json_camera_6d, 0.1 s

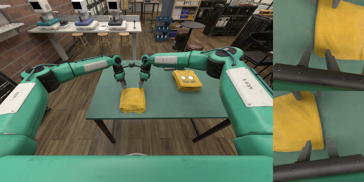R 30 -45 739, -24 78 58, -3 -61 80, 38. L -92 -40 735, 24 78 58, -1 60 -80, 38. Base. Head 0 49. Camera 579, 0 -66 -75
{"right": {"position": [0.030, -0.045, 0.739], "rotation": [-0.971, -0.171, -0.165, -0.029, -0.606, 0.795], "gripper": 0.038}, "left": {"position": [-0.092, -0.040, 0.735], "rotation": [0.971, -0.185, -0.152, -0.012, 0.598, -0.802], "gripper": 0.038}, "base": [0.000, 0.000, 0.000], "head": [0.001, 0.848]}

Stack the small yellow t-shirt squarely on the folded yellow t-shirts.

{"right": {"position": [0.029, -0.037, 0.748], "rotation": [-0.971, -0.172, -0.163, -0.029, -0.598, 0.801], "gripper": 0.038}, "left": {"position": [-0.091, -0.032, 0.743], "rotation": [0.971, -0.184, -0.154, -0.012, 0.604, -0.797], "gripper": 0.038}, "base": [0.000, 0.000, 0.000], "head": [0.001, 0.848]}
